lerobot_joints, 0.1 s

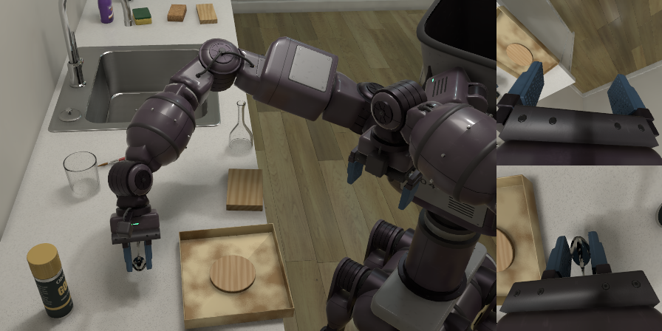R joints -55 131 65 81 137 -46 130, 753 -399 76, 35 40 -85, 79 -61 3, 28. L joints 139 44 -65 113 -58 96 -76, 456 -50 289, 0 0 -100, 0 100 0, 94. Torso joints 135. Camera 1179 228 929, -60 -49 -63, -64 77 2
{"right_j1.pos": -54.6, "right_j2.pos": 131.3, "right_j3.pos": 64.9, "right_j4.pos": 80.5, "right_j5.pos": 136.7, "right_j6.pos": -46.1, "right_j7.pos": 129.8, "right_grip.pos": 29, "left_j1.pos": 138.8, "left_j2.pos": 43.7, "left_j3.pos": -65.4, "left_j4.pos": 112.5, "left_j5.pos": -57.9, "left_j6.pos": 96.1, "left_j7.pos": -75.6, "left_grip.pos": 100, "t1.pos": 135.1}

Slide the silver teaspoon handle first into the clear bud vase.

{"right_j1.pos": -49.1, "right_j2.pos": 119.5, "right_j3.pos": 63.3, "right_j4.pos": 92.7, "right_j5.pos": 137.8, "right_j6.pos": -39.8, "right_j7.pos": 129.4, "right_grip.pos": 22, "left_j1.pos": 138.9, "left_j2.pos": 43.6, "left_j3.pos": -65.4, "left_j4.pos": 112.6, "left_j5.pos": -57.8, "left_j6.pos": 96.2, "left_j7.pos": -75.6, "left_grip.pos": 100, "t1.pos": 134.8}
